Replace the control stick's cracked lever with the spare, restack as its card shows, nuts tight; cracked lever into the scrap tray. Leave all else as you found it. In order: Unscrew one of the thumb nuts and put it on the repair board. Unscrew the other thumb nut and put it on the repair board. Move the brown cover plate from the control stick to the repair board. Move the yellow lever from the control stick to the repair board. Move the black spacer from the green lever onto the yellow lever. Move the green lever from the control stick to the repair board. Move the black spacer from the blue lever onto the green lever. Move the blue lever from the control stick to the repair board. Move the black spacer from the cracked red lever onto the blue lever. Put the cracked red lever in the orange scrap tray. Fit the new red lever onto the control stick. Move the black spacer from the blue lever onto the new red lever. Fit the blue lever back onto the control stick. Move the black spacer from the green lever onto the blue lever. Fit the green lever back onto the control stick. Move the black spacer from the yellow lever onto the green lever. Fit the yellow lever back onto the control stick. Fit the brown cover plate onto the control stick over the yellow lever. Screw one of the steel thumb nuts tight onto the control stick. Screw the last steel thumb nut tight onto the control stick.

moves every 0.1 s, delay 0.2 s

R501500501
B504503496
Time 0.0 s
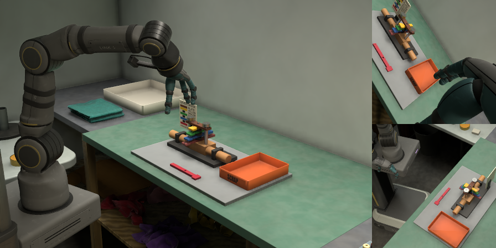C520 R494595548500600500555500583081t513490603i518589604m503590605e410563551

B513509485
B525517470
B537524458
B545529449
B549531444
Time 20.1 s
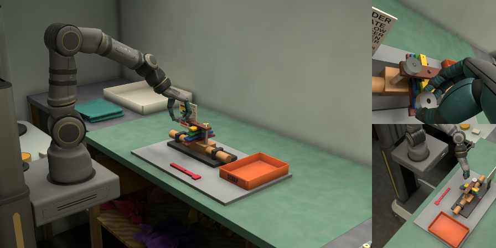C520 R491641649501600500600499494021t513521604i520555606m506555605e411562600

R488556503t502513497
R491547502501502500500t501511497i499493498m500496498e532508513
R495535501501501500500t500504500i499498500m501499500
R498524500t500499500i500501500m501501500
Rt500499500i500501500m500502500
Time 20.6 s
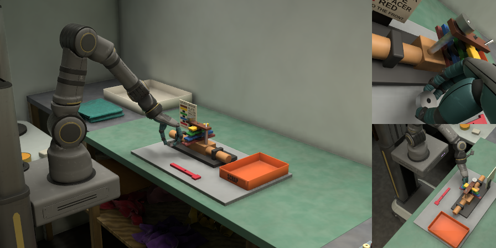C520 R484666651500600499599500490021t513522604i520555606m505555605e425565606

R500506500t500498500i500502500m500502500
Rt500498500i500502500m500503500
Rt500495499i500507499m500505500
Rt500495499i500508499m500506500
Rt500496500
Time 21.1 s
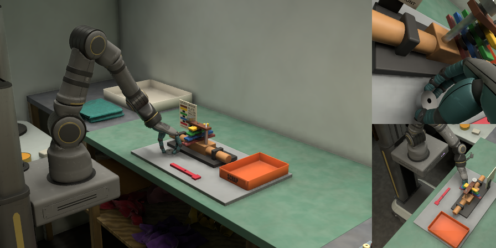C520 R483671651500600500599500490027t513519605i520558606m506559605e428566608

Ri500502500m500503500
hold
R501496499
R501491499
R502483500500504500500
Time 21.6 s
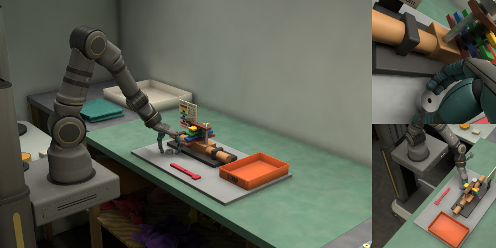C520 R483671651500600500599500490038t513514605i520565605m506565605e428566608

R505474500500509500500
R508464501500517500500
R511455502500524500500
R512448503500530500500
R514445504500534501500
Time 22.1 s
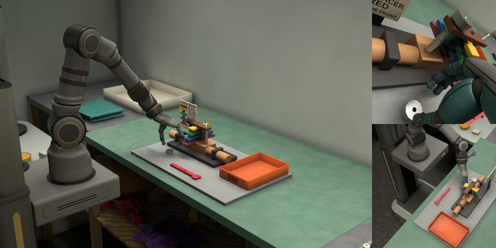C520 R485661651500600500597500477038t513514605i520564605m506565605e424564606

R518447506500537501500
R525454510500538501500
R529465514499536500500
R531477516499531500500
R528488515499525500500
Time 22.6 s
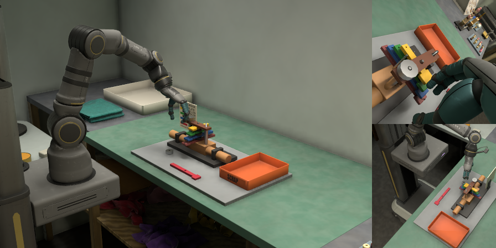C520 R492640654500600501574501433038t513514605i520564605m506565605e427565608

R522495512500518500500
R515499508500511499500
hold
R504500501500502499500
R501500500
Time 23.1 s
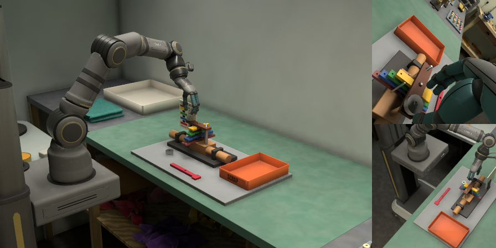C520 R502635659500600500550500414038t513514605i520564605m506565605e441575618

hold
hold
R500506500
R500512499
R501517499
R501517499t500504500i500497500m500498500
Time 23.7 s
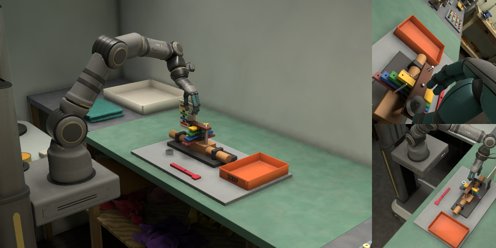C520 R502637659500600500550500413038t513514605i520564605m506565605e441575619

R501513500t500506500i500495500m500495500
R500508500t500506500i500495500
Rt500505500i500495500m500495500e504502498
Rt500504500i500495500m500495500
Rt500504500i500495500m500495500
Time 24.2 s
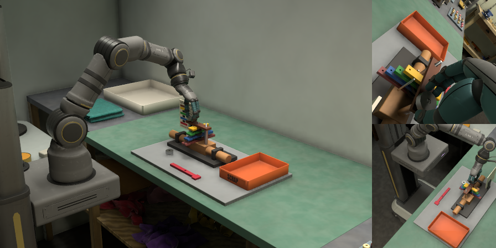C520 R502642659500600500550500413028t513519605i520560605m506560605e442576619

Rt500499500i500495500m500498500
Rt500506498i499498499m500498499
Rt501515496i499494498m499494498
Rt502522493i498491497m499491497
R500499500500497500500
R501499499500480500500t501521493i499489497m500491496
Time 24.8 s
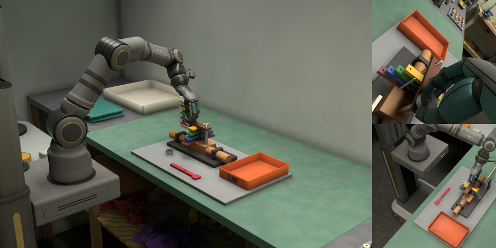C520 R502642660500600500550500413021t513523604i520556605m505556605e443576618

R501499499500460500500i499489497
R501499499500445500500m500490496
R500499499500439500500t502522493
R500499499500437500500t503524491i498489496m500490496
R500500499500437500500t502518494i498492497m500492497
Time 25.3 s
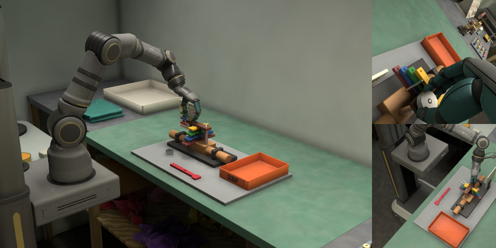C520 R502642660500600500583500444020t512523604i520554605m505556605e437571613

R500500499500440500500t501506498i499497499m500497499
R500500499500444500500t500499500i500501500m500501500
R501499499500457499500t499498500m500501500
R502499500501475499500t499498500i500501500m500501500
R502499500t499497500i500501500m500502500
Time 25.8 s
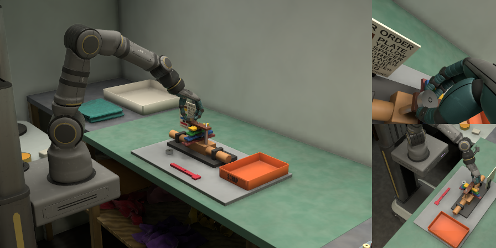C520 R502642659499600499595501532024t513521604i521557605m505558605e424564602

Rt500494500i500506500m500506500
Rt500492500i500507500m500506500
Rt500495500
Rt500498500
hold
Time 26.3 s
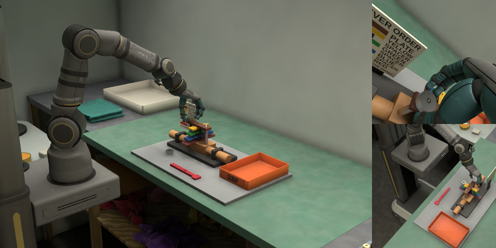C520 R502642659500600500591500540038t512514604i521564605m505564605e424564601

Rm501500500
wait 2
R510500496
R520500494e517504495
R526500496
R526500503
R520500511t501503500
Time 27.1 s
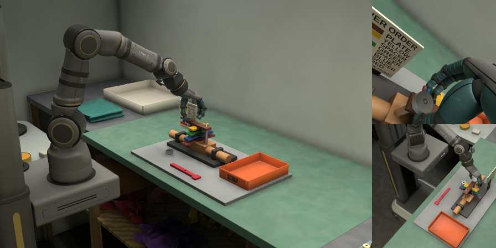C520 R505642659500600500591500540038t512514604i521565605m506564605e426564600

R514500518t502505500
R503500521t504505500
R494499520t505504500
R485500515t507501501
R480500507
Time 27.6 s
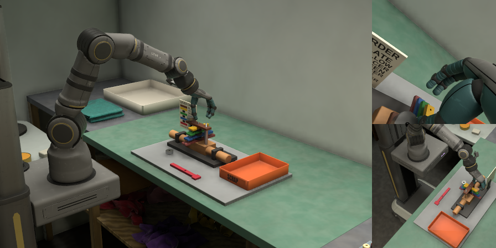C520 R512642662500600500591500540037t509515604i521565605m506564605e434567601

R480500496t504495501
R483500488t501494501
R492500482t499493500
R500500480t497494500
R511500482t495496500
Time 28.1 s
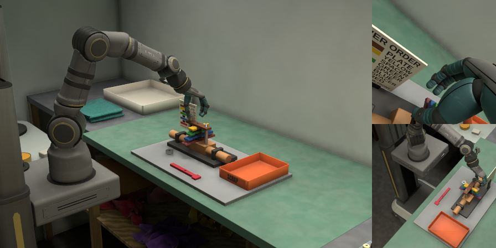C520 R506642665500600500592500540034t518517605i521565605m506564605e430565602

R518499487t493499500
R522500497t493503500
R521500506t495507499
R514500516t498508499
R506499520t502508499
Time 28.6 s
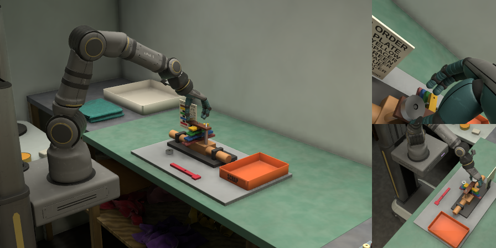C520 R510642659500600500592500540045t510507605i521565605m506564605e431566600

R496499520t504506500
R487500517t506503501
R481500509500500500500t507500501
R479501499t506496501
R483500489t504493501
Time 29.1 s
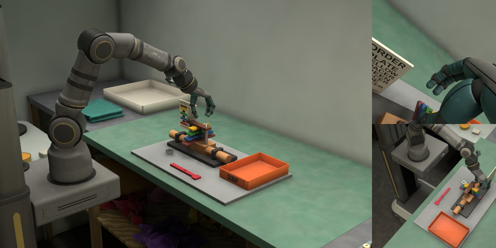C520 R511642665500600500591500540032t509520603i521565605m506564605e434567602

R489500482t501491501
R499500480t498491501
R508500480t495493501
R517500486t493496500
R522500494t493501500
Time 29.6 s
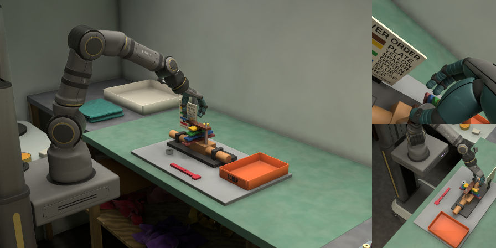C520 R504642662500600500591500541038t519514604i521565605m506564605e427565601

R521500505t494505500
R516500514t497508500
R507499519t501508500
R498499521t504507500
R489500517t507505500
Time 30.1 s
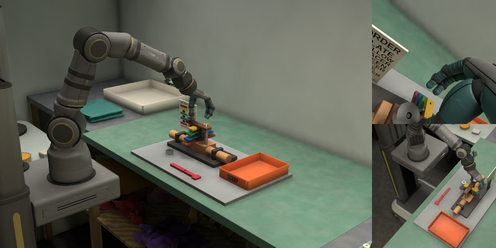C520 R511642660500600500591500541043t507509604i521565605m506564605e432566601

R482500512t508501500
R479500501t507497500
R481500491t505494501
R488500483t502492501
R497500479t499492501
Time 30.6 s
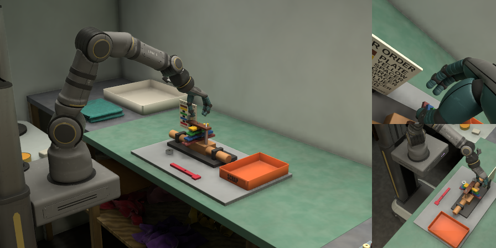C520 R508641666500600500591500541031t514521603i521565605m506564605e431566603

R507500480t496494500
R515500484t493497500
R520500493t493501500
R522500503t494505500
R517500512t497508500
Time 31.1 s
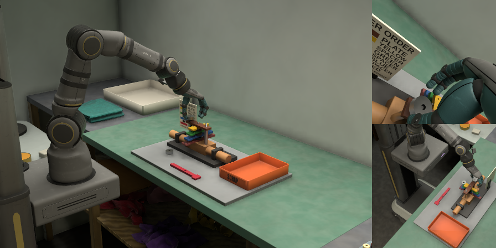C520 R506641659500600500591500540044t517507604i521565605m506564605e427565601

R510500519t500509500e518507503
R500500521t503508500
R491500519t506506500
R483500512t507501500
R479500504t507497501
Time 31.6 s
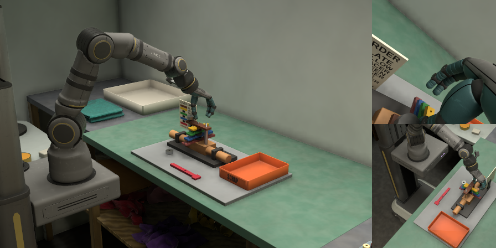C520 R512641663500600500591501541036t506516604i521565605m506564605e434567602

R481500493t505493501
R486500485t502491501
R495500480t499491501
R504500479t497493501
R514500484t496497500
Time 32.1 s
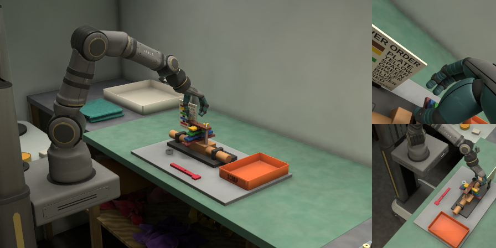C520 R505641664500600500591500541034t518518604i521565605m506564605e429565602

R520500491t495501500
R521500502t496504500
R519500511t499506500
R511500518t501506500
R502500521t504506500
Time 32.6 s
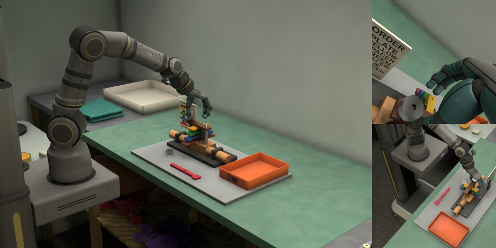C520 R509641659500600500591500540044t511508605i521565605m506564605e430565600

R491500519
R484500514t505499500
R480501504t504497500
R479500495t502495500
R481500484
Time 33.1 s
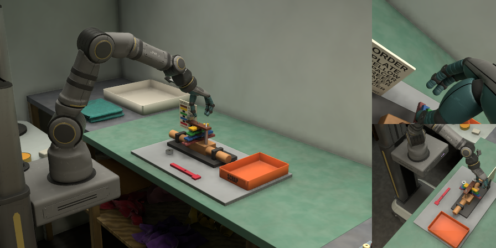C520 R510641666500600500591500541033t513519604i521565605m506564605e433567603

R484500478t498496500
R490500481t498497500
Rt498499500
Rt498500500
Rt499501500
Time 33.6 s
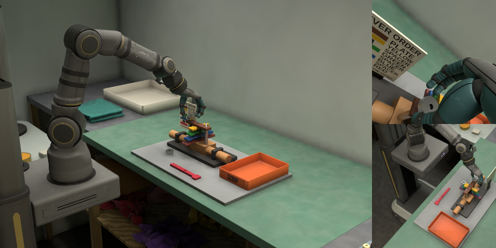C520 R502641660500600500591500540039t514513604i521565605m506564605e424564601

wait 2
R501499500t500505500i499495500m500495500
R501499499
Ri500495500m500495500
Rt500504500i500495500m500495500
Ri500495500m500495500
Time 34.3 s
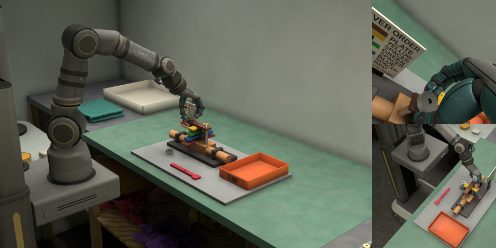C520 R502641659500600500591500540032t513517604i520561605m506561605e423564601

Rt500503500i500495500m500495500
Rt500501500i500499500m499500500
Rt500504499i500498499m500499499
Rt500509498i499496498m500496498
R501499500t501513497i499493498m500494498
R501495500
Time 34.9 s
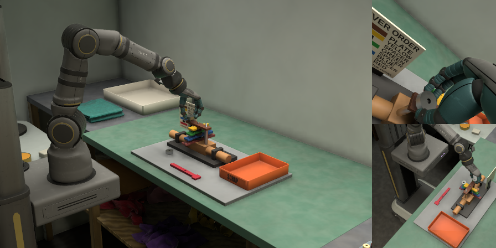C520 R502641659500600500591500540023t513521604i520556605m506556605e423564601

R501491500m499494498
R500489500t501512497
R500489500i499493498
R501491500
R501495500
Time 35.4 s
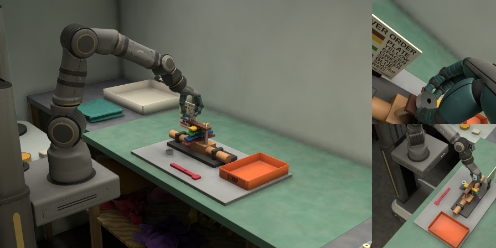C520 R502639659500600500591500540021t513521604i520555605m505555605e423563601

hold
hold
R500499496500504500500
R500499491500510500500
R499499484500520500500
R498500478500528500500
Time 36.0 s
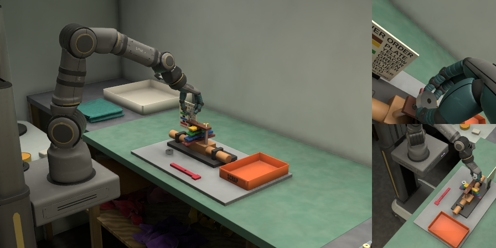C520 R502637659500600500592500540021t513521604i520555605m505555605e422563601

R497501471500537500500
R498503465500542500500
R502510458499544500500
R506518454499541499500
R512528453499532499500
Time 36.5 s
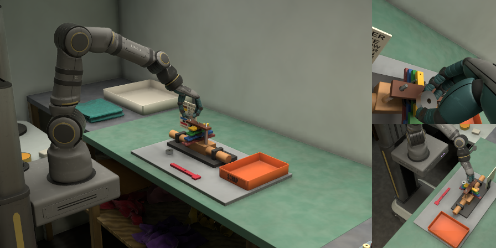C520 R501638648499600500600501493021t513521604i520555605m505555605e418563601

R516536454500523499500
R519541456500515500500
R521543458500510500500
R521543460500507500500
R520541463500506500500e531511493
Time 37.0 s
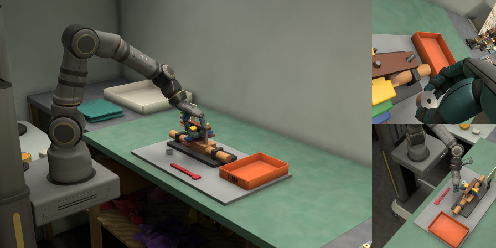C520 R507651629500600500589500455021t513521604i520555605m505555605e427564601

R515537470500504500500
R511532478500503500500t500509498i499495499m501496499
R506525488t500503500i500498500m500499500
R503519495t500499500i500501500m500501500
R501511498t500499500i500501500
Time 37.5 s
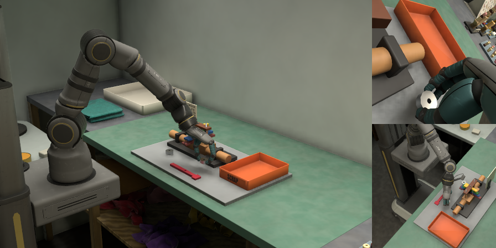C520 R513667616500600500586500449022t513521604i520556605m505555605e438569599

Rt500499500i500502500m500502500
Rt500498500i500502500m500503500
Rt500494500i500506500m500507500
Rt500495500i500506500
Ri500505500m500505500
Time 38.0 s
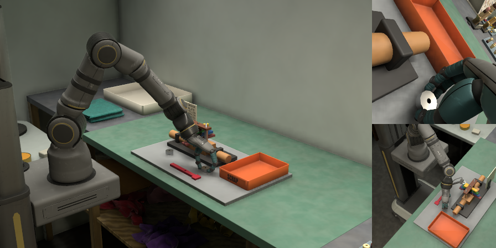C520 R514671615500600500586500449026t513519604i520558605m505558605e440570599

hold
hold
R501494501
R501487502t500502500i500498500m500498500
R500476507500498500500t500505500
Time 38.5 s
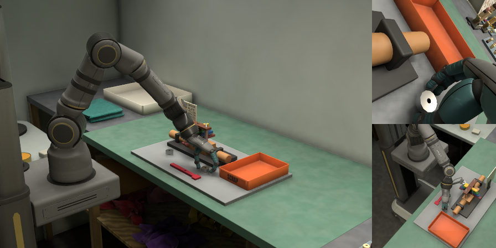C520 R514671615500600500586500449038t513514604i520564605m505564605e440570599

R498467512500497500500t500502500
R497457520500494500500
R497451525500493500500t500499500
R496447529500491500500
R496446532500488500500
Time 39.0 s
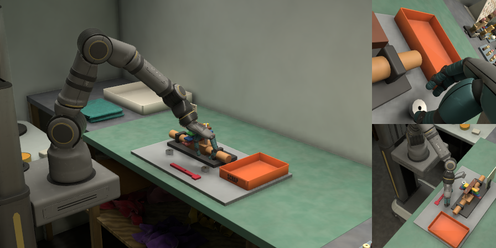C520 R513658619500600500588500452033t513517604i520562605m505562605e434567599

R495451534500482501500
R495458536500474501500
R496471537500465501500
R496483536500458500500
R496494533501453500500
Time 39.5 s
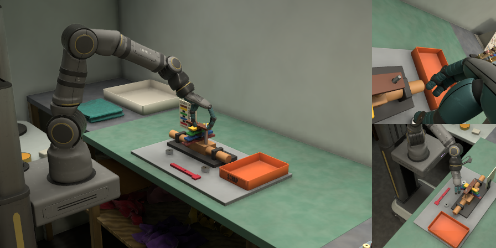C520 R511638633500600500597500476034t513516604i520562605m505562605e423563600

R497501530501452500500
R498504527501455499500
R499504524501459499500
R499504519500468499500
R499503514500476500500
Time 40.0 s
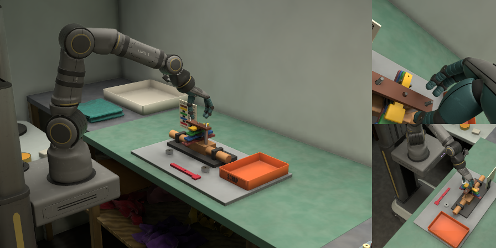C520 R509636647499600500592501539034t513516604i520562605m505562605e421563599

R499502508500486500500
hold
R500500501
hold
hold
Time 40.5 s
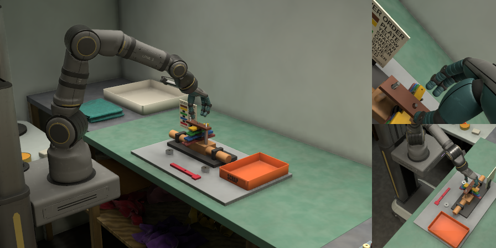C520 R509637651500600500578500563034t513516604i520562605m505562605e425564598

R501507500e505501496
R501515501
R501520500
R500521500t500503500i500497500m500498500
R500515500t500505500i500495500m500495500
R500509500i500495500
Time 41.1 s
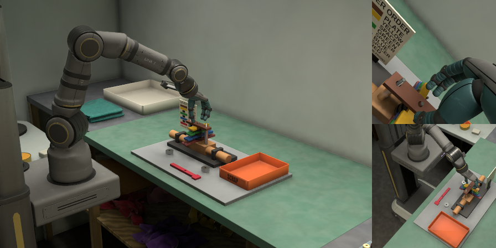C520 R509642651500600500578500563033t513516604i520562605m505562605e428565597

Rt500504500i500495500m500495500
Rt500504500i500495500m500495500
Rt500504500i500495500m500495500
Rt500501500i499499500m501500500
Rt501508498i499496499m500498499
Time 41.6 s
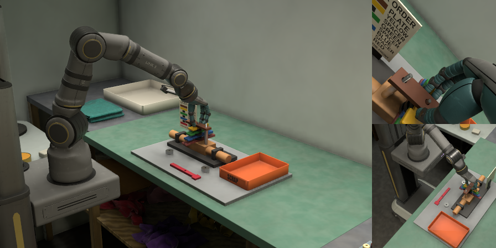C520 R509645651500600500578500563021t513521605i521555606m505555605e429565596

Rt501516495i499493497m500494497
Rt502521493i499490497m499491496
Rt502519494
Rt502519494i498489497m500490497
hold
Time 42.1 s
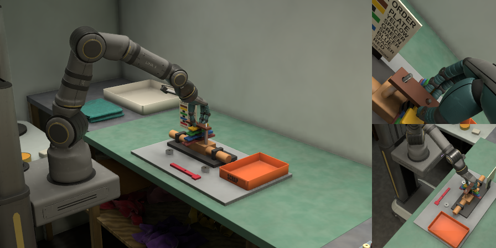C520 R509645651500600500578500563019t513523604i520555605m505555605e429565596

R501498500
R501495500
R501490500500499500500
R500485500
R500483500
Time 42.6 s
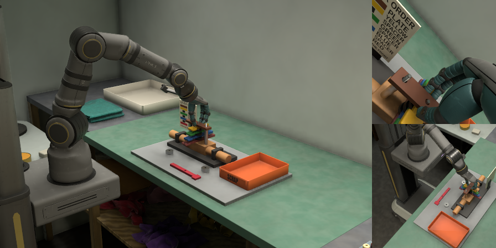C520 R509644651500600500578500563019t513523604i520554605m506554605e429565596

R500483500
R501487500
hold
hold
hold
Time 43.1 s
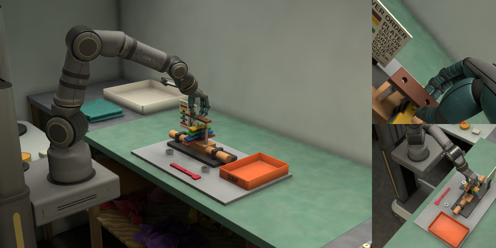C520 R509638651500600500577500563019t513523604i520554605m506554605e426564597

hold
R498498494500499500500
R495497487500498500500
R490497476500495500500
R486500467500492500500
R485510462500489500500
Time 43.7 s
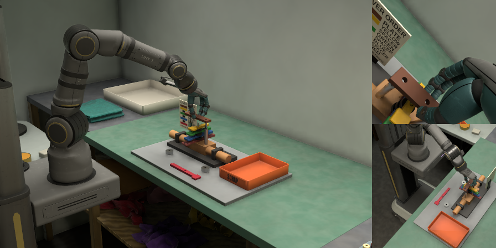C520 R507637648500600500576500565019t513523604i520554605m506554605e423563597

R484522462500488500500
R487538468500487500500
R490550475500487500500
R493557481500487501500
R494558485500488500500
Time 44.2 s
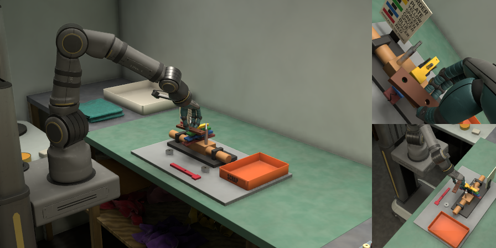C520 R502645634500600500566500576019t513523604i520554605m506554605e418562597

R496552489500490500500e537514471
R497543493499493500500t502515496i499493498m499493497e532515473
R498531497t500505499i500497499m500497499e524513480
R499521499t500499500i500501500m500501500e516510487
R500512500t500499500i500501500e509506493
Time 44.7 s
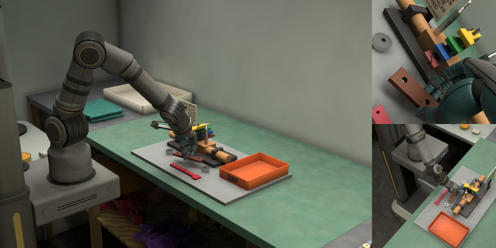C520 R500668629500600500553500585020t513522605i520554605m506555605e435568585

Rt500499500i500502500m500502500e504503497
Rt500498500i500502500m500502500
R500500500t500495500i500506500m500506500
Ri500506500m500506500
Rt500497500
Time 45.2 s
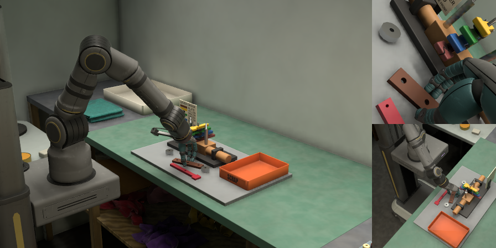C520 R499671629500600499553501585027t513519605i520558606m506558606e437570583

hold
hold
R501494500
R501487501500502500500t500499500i500501500m499501500
R501481503500510500500
R501477506500519500500
